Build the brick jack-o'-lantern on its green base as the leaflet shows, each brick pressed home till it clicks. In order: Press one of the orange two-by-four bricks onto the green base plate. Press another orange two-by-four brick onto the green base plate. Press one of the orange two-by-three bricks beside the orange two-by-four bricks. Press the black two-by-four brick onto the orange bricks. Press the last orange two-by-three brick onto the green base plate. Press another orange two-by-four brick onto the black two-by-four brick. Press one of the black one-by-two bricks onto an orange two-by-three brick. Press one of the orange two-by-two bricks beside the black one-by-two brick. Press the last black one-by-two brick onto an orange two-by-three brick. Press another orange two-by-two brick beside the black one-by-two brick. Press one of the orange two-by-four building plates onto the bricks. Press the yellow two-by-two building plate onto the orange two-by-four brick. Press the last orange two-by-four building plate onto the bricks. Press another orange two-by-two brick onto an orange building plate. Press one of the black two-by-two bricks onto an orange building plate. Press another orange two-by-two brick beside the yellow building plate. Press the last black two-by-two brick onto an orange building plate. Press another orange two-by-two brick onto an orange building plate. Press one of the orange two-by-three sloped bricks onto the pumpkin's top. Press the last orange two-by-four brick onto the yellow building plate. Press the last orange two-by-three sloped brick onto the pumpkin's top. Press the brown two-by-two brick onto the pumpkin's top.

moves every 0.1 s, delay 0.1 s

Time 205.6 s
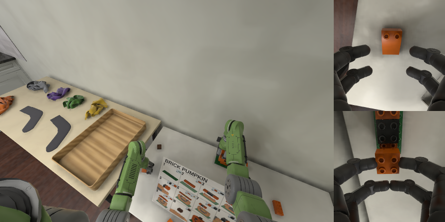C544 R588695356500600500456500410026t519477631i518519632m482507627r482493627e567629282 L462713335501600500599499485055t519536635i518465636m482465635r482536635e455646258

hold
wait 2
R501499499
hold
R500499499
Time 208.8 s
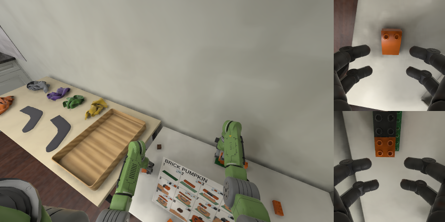C544 R583694356501600501463501407043t519469630i518528630m482525630r482475630e564631280 L462713335500600500599500485055t519536635i518465636m482465635r482536635e455646258

R442474504499478501500
R443473502499477500500
R444473499499476500500
R444472496499475501500
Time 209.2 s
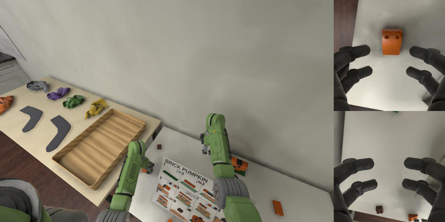C544 R559683358501600501494501400040t519472630i518528630m482527630r482473630e555629280 L463713335501600500599499485055t519536635i518465636m482465635r482536635e456645258

R445471493500473501500
R446470489500472501500
R448469485499471501500
R451469480499470500500
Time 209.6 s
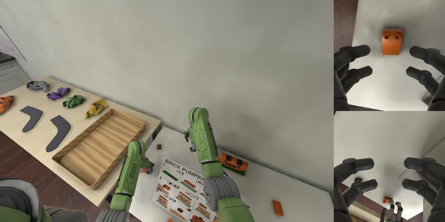C544 R535671355500600501533501406040t519472630i518528630m482527630r482473631e546625279 L463713335501600500599499485055t519536635i518465636m482465635r482536635e456645258

R454468475499468500500
R458467469499467500500e486475484 L500499499e500501501
R463468463499466500500e490469477 Le500505501
R468469456499465500500e494471471 Le500505501
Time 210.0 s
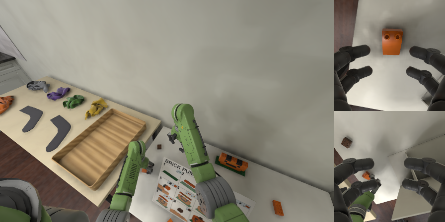C544 R516657345500600501572500430040t519472630i518528630m482527630r482473631e539618274 L463713335501600500599499485055t519536635i518465636m482465635r482536635e456646258

R475477450499465500500e499480467 Le500504501
R480488445499465500500e504492463
R487503442498466500500e509506461
R493515442498468500500e514516460 Le500498501
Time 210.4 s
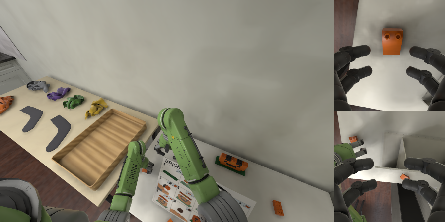C544 R504648325500600502597500475040t519472630i518528630m482527630r482473631e538610259 L463713335501600500599499485055t519536635i518465636m482465635r482536635e456647258

R498528446498472500500
R502539452499477500500
R504546457499481500500
R505548460499483500500
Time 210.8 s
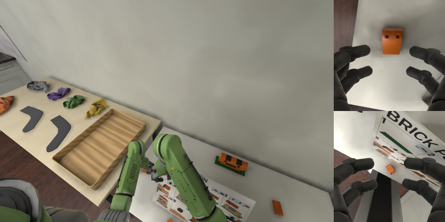C544 R502658302500600501599500516040t519472630i518528630m482527630r482473631e545620243 L463713335501600500599499485055t519536635i518465636m482465635r482536635e456647259

R506549461499484500500
R507550461499485500500
R507550462500486500500
R508551464500486500500
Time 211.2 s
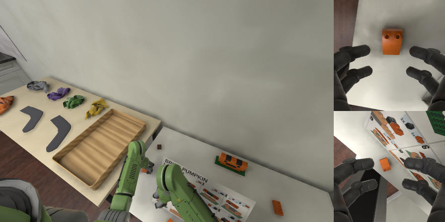C544 R504679286500600500592500540040t519472630i518528630m482527630r482473631e555630229 L463713335501600500599499485055t519536635i518465636m482465635r482536635e456647259

R509551465500487500500
R509551466500488501500
R509546469500489501500
R508538474500491501500
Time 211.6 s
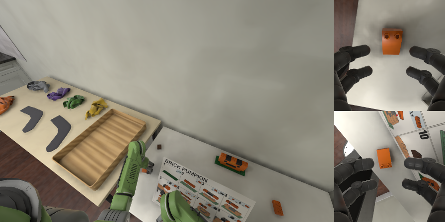C544 R508701271501600500582499557040t519472630i518528630m482527630r482473631e566635221 L463713335501600500599499485055t519536635i518465636m482465635r482536635e456647259

R505525482500494501500
R502511491
hold
R500500500
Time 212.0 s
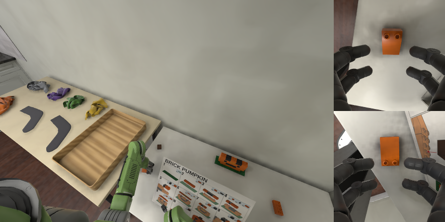C544 R510712264500600500577500564040t519472630i518528630m482527630r482473631e571637219 L462713335501600500599499485055t519536635i518465636m482465635r482536635e456647259

hold
hold
R501512501t500501500
R501523502500499499500i500499500
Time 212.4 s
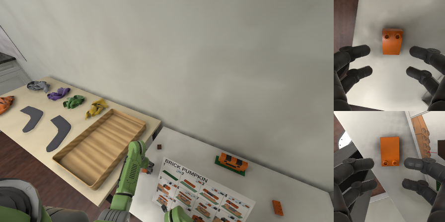C544 R510712264500600500577500564040t519472630i518528630m482527630r482473631e571637218 L463713335501600500599499485055t519536635i518465636m482465635r482536635e456647259

R500520501
R500510500500500500500
hold
hold
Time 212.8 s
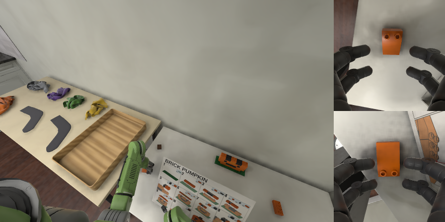C544 R511720264501600500576500565039t519473630i518527630m482527630r482473631e569638219 L463713335501600500599499485055t519536635i518465636m482465635r482536635e456647259

hold
R500481499t500494502i500506502m500506502r500494502 L494486497500491500500t500495495i500505495m500504496r500495495
R499463501t500492504i500508505m500508505r500492505 L486473495500480500500
R495461509500502500500 L479470492500469500500m500504496r500495496
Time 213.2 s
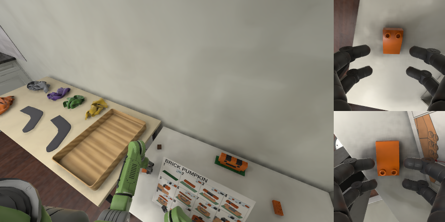C544 R511717264500600500576500565040t519472631i518528631m482528631r482472631e570638219 L462711335501600500599499490053t519535634i518466635m482466634r482535634e455647258

R490466517500504500500 L473472490500461500500t500498499i500503499m500503499r500496499
R485462527500506500500 L470474489500458500500i500503500m500503500
R482456533500507499500r500499500 L470475490499457500500
R481452536500508499500 L470476490499457501500t500498500
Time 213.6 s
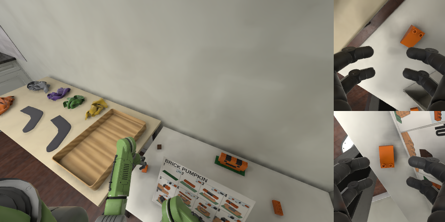C544 R507701272499600500580501561054t519465634i518535635m482535635r482465635e565636221 L451699332501600501592499540044t519530630i518471631m482471631r482529631e454647255

R481452536500509499500t500500501 L470476490499457501500t500497500
R484451536500511500500t500499501 L470477490499457500500
R488449535500513500500 L470477489499456499500t500499500
R492450535500516499500 L470478489499457499500
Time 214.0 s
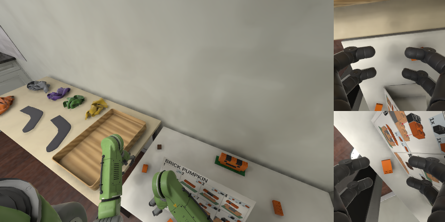C544 R499681287500600500587500549054t519465635i518535635m482535635r482464635e552632233 L439689327501600501550499587039t519528631i518473631m482472631r482528631e453646254

R493450536500519499500 L471479489499457499500
R496452538500522500500 L471483490499457499500
R500454540500527500500 L470486490499457499500
R506461542501533500500 L470488490500457498500
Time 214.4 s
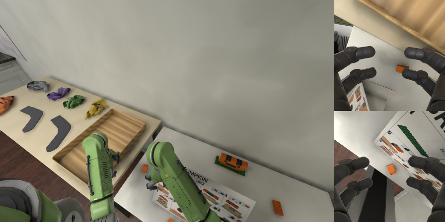C544 R496660303500600499597500524055t519464635i518535635m482535635r482464635e542621246 L426680323502600501489499599039t519528630i518473631m482472631r482528631e451644255

R512469541501538500500 L471489489500458498500
R519481537501541500500 L471490489501458498500
R524491532501542500500 L472491489501458499500
R529496526501542500500 L472491489502458499500
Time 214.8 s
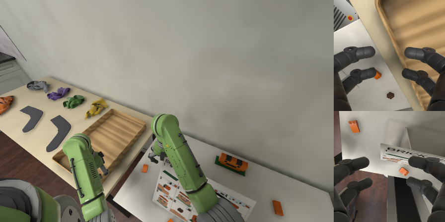C544 R500647320500600500595500470055t519464635i518535635m482535635r482464635e537612258 L413676319505600504432500574039t519528630i518473631m482472631r482528631e448642255

R532497521500542500500 L472492488503458499500
R536500516500542500500 L471493489504457499500
R539502512501542499500 L472494489504458499500
R542506508501542499500e514503499 L476495491504465500500
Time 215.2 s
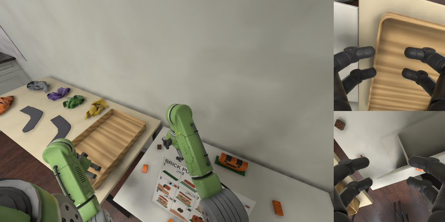C544 R513646331499600499560500420055t519464635i518535635m482535635r482464635e540611264 L401673315502599511402500520039t519528630i518473631m482472631r482528631e445644255

R543512506500542500500 L482497492503473501500
R545524502500541500500 L491498495502485501500
R546534500500540499500e515513489
R546541498500539499500e515514486
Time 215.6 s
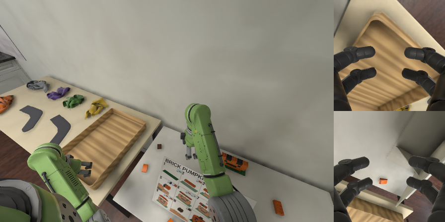C544 R531650334499600500501500400055t519464635i518535635m482535635r482464635e547615263 L392670312497599516402500479039t519528630i518473631m482472631r482528631e443646255

R546540496501539500500e513522488 Le505483496
R548539493501539500500 Le505483496
R549537492500538499500
R551535490500538499500 Le505482495
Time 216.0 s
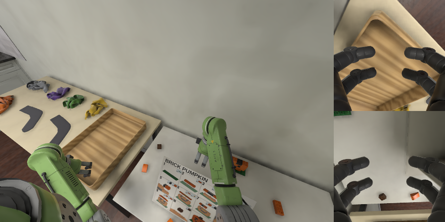C544 R551668333499600500446500416055t519464635i518535635m482535635r482464635e552624258 L392670312497599516402500479039t519528630i518473631m482472631r482528631e443646255

R552533489500538500500 Le505482495
R553530487500538500500 Le505482495
R552526486500537499500 Le505482495
R546521487501532499500 Le505482495
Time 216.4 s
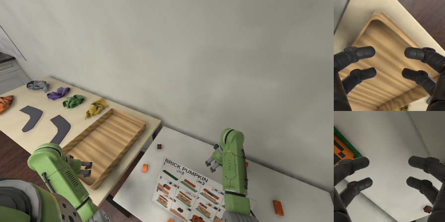C544 R573682329498600500409498458055t519464635i518535635m482535635r482464635e558632255 L392670312497599516402500479039t519528630i518473631m482472631r482528631e443646255

R536515489501524499500 L500500499
R520508493500513499500
R507502497
R500499499500501499500
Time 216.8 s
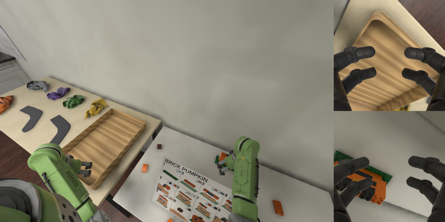C544 R588689325499600500400499492055t519464635i518535635m482535635r482464635e561635253 L392671312497599516402500479039t519528630i518473631m482472631r482528631e443646255

hold
hold
hold
hold
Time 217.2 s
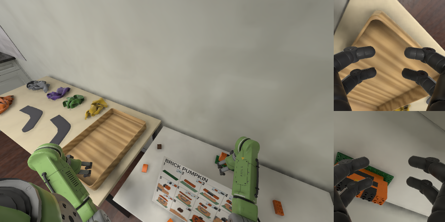C544 R588689325500600500400500493055t519464635i518535635m482535635r482464635e561635253 L392671312497599516402500479039t519528630i518473631m482472631r482528631e443646255

L501499499
L502499499
Le506482495
Le505482495
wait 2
B501497496
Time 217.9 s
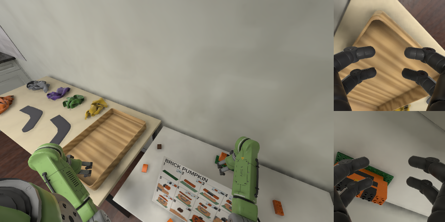C544 R588689325500600500400500493055t519464635i518535635m482535635r482464635e561635253 L393670312496599516402500479039t519528630i518473631m482472631r482528631e443646255

B503490484
B506479467
B508469451
B510462439
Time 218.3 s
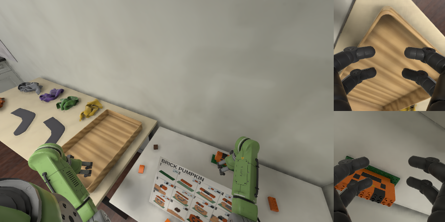C544 R590689325500600500400500493055t519464635i518535635m482535635r482464635e564635254 L394671312497599516402501479039t519528630i518473631m482472631r482528631e446646255

B510458433
B510458433
B510461437
R497497497 B509467446
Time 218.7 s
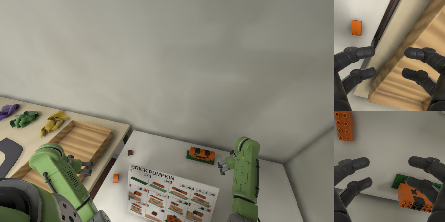C544 R588690324499600500400499493055t519464635i518535635m482535635r482464635e560635252 L392670311496599515402499479039t519528630i518473631m482472631r482528631e442646254

B506476461
B503487478
L496501499
hold
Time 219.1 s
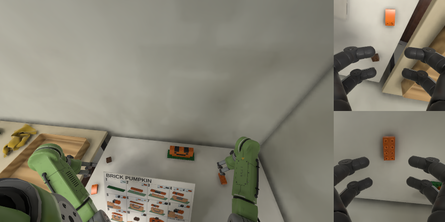C544 R587690324499600500400499493055t519464635i518535635m482535635r482464635e558635253 L391670312496599516402499479039t519528630i518473631m482472631r482528631e441646254

hold
hold
hold
hold
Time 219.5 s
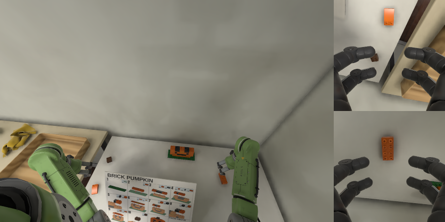C544 R589689325500600500400500493055t519464635i518535635m482535635r482464635e562635253 L393671312497599516402500479039t519528630i518473631m482472631r482528631e445646255

hold
hold
hold
R499500499
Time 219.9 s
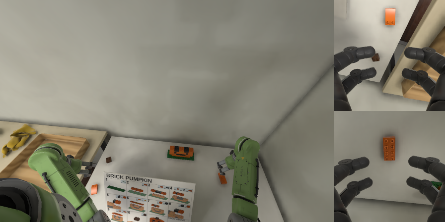C544 R588689325499600500400499493055t519464635i518535635m482535635r482464635e560635253 L392670312496599516402500479039t519528630i518473631m482472631r482528631e443646255

R500505499e500505501 L500505499e500505500
R501513499e500513501 L501513499e500513500
R501520499e500520500 L501520499e500520500
R500522499e500522500 L500522500e500523500
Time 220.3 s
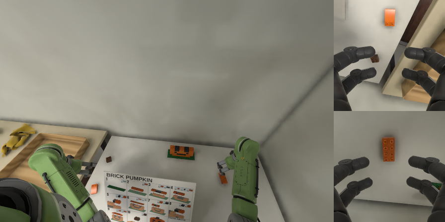C544 R588690325500600500400500493055t519464635i518535635m482535635r482464635e561635253 L393671312497599516402500479039t519528630i518473631m482472631r482528631e443646255

R500520499e500522501 L500520500e499522501
R500513499e500516501 L500513499e499516501
hold
hold
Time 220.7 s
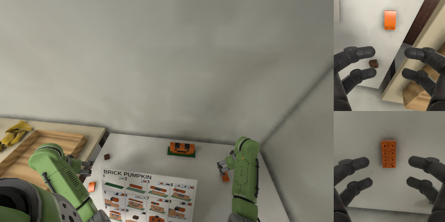C544 R588689325500600500400500493055t519464635i518535635m482535635r482464635e561635253 L393670312496599516402500479039t519528630i518473631m482472631r482528631e443646255

hold
hold
hold
R500511500 L500515500
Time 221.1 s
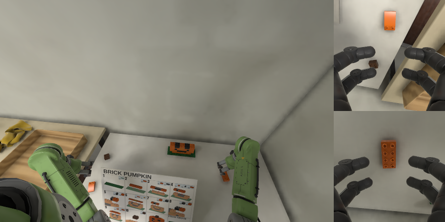C544 R588689325500600500400500493055t519464635i518535635m482535635r482464635e561635253 L393670312496599516402500479039t519528630i518473631m482472631r482528631e443646255

R500522501 L500532500
R500527501 L499546501500500500500
R500524501 L499553502
R500515499 L500550502
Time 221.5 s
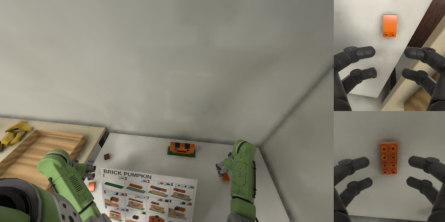C544 R588698325499600500400499493055t519464635i518535635m482535635r482464635e561637254 L392685312497599515402500479039t519528630i518473631m482472631r482528631e445649253

R500504499 L500538501
L500521499
hold
hold
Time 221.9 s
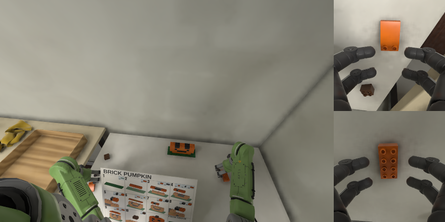C544 R588700325500600500400500493055t519464635i518535635m482535635r482464635e561638253 L392699313497599515402500479039t519528630i518473631m482472631r482528631e448650250

L501500499
hold
hold
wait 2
L499499499
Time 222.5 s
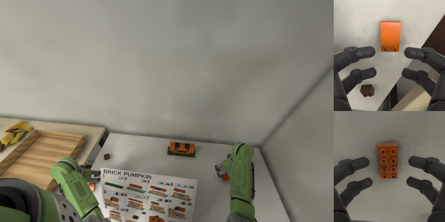C544 R588700325500600500400500493055t519464635i518535635m482535635r482464635e561638253 L392699313497599516402500479039t519528630i518473631m482472631r482528631e448650250

hold
hold
hold
L500513500
L500524500
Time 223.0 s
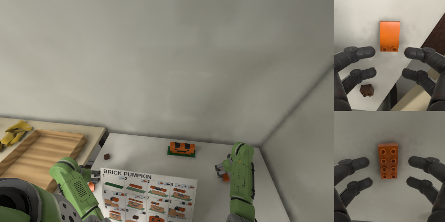C544 R588700325500600500400500493055t519464635i518535635m482535635r482464635e561638253 L392699313497599516402500479039t519528630i518473631m482472631r482528631e448650250

R500500499 L500520499
L500510499500500500500
hold
hold
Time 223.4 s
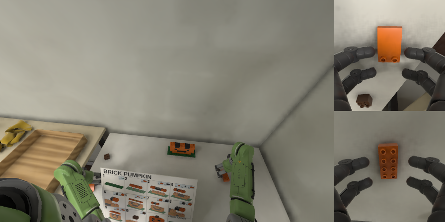C544 R588700325500600500400500493055t519464635i518535635m482535635r482464635e561638253 L392707313497599515402500479039t519528630i518473631m482472631r482528631e449650250

hold
L500501499t500495500i500506500m500506500r500494500
L501502499t500489500i500511500m500512500r500489500
Lt500489500i500512500m500512500r500488500
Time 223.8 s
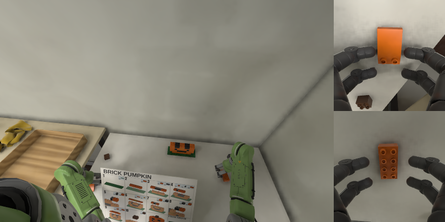C544 R588701325500600500400500493055t519464635i518535635m482535635r482464635e561638253 L392707313497599515402500479035t519525631i518475631m482475631r482525631e449650250

Lt500494500i500508500m500511500r500489500
Lt500500497i500508495m500505496r500495496
Lt500494494i500516489m500510492r500491492
Lt500489492i500522485m500514488r500487489
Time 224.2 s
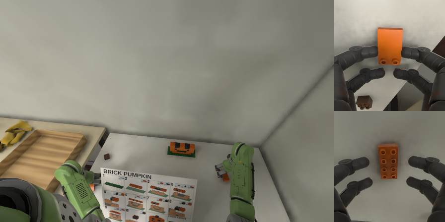C544 R588701325500600500400500493055t519464635i518535635m482535635r482464635e561638253 L392707313497599515402500479028t519523631i518479631m482487629r482514629e449650250

L500498499i500519489m500511492r500489493
L500491499t500483493i500523489m500510496r500489496
L503481500500501501500r500491498
L518465506498508500500m500509497
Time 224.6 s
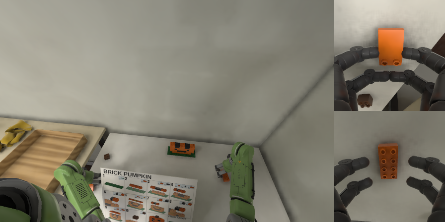C544 R588700325500600500400500493055t519464635i518535635m482535635r482464635e561638253 L392705313497599515402500479026t519522630i518480630m482494624r482507624e449650249

L534451513496515499500i500525486
L541447517496517500500
L540452517497517500500
L532463513497514499500
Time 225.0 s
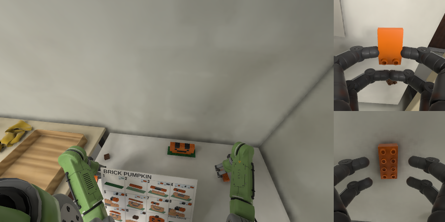C544 R588701325500600500400500493055t519464635i518535635m482535635r482464635e561638253 L406686319498599511400498499026t519521631i518480631m482494626r482507626e449649251

L524472510498511498500
L520477508498509499500
L520477508498509499500
L524472508498510499500
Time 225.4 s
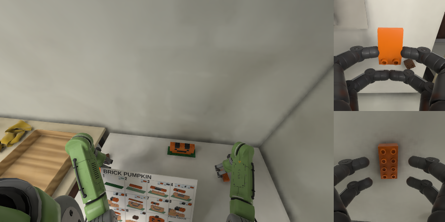C544 R588700325500600500400500493055t519464635i518535635m482535635r482464635e561638253 L416674323500600508401499515026t519521631i518480631m482494626r482507626e448646256

L527467510499512500500
L532467513499514501500
Re500501501 L541475517499518500500e506467507
L550486520499521500500
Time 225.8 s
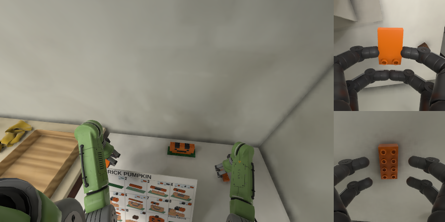C544 R588701325500600500400500493055t519464635i518535635m482535635r482464635e561638253 L429662328501600505406499534026t519521631i518480631m482494626r482507626e449632258

L555498522499524500500
L556507523500525500500
L557511523501525499500
L557511523501524499500
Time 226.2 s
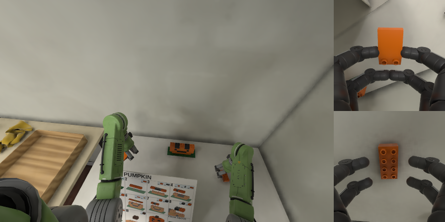C544 R588702325500600500400500493055t519464635i518535635m482535635r482464635e561639253 L452663338501600502423500564026t519521631i518480631m482494626r482507626e453628263

L557512523501525498500
L557513523502525498500
L556514523503524497500
L556514523503524496500
